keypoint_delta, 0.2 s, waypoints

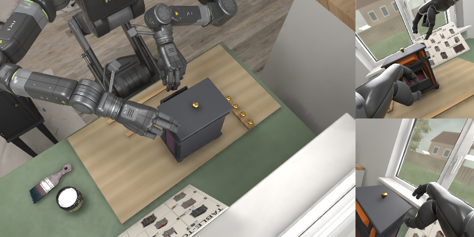R -26 799 362, 61 79 2, 71 -53 -46, 60, tips 15 9 125, 24 84 125, 7 84 126, -10 40 66, -22 39 59. L -25 917 561, -6 90 -43, -53 33 78, 20, tips 15 -29 124, 24 -64 125, 7 -64 125, -10 -40 66, -21 -39 60. Base. Camera 1887, 1 90 43, 100 -1 0

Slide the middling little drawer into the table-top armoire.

R500500500496503502503498498t500500500i500500500m500500500r500500500l500500500 L473528528541488460541465462t500500500m501500500r500500500l500500500 B500500500
